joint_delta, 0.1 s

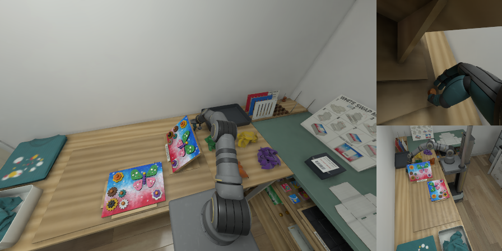R joints 19 66 9 59 36 41 -85, 638 -49 35, 0 0 -100, 74 68 0, 21, tips 13 22 104, 18 56 106, 3 56 105. Torso joints 575. Base. Camera 18 138 749, 67 -17 -72, -25 -97 0

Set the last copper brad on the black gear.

R501513502494501494495500t500500500i500500500m500500500
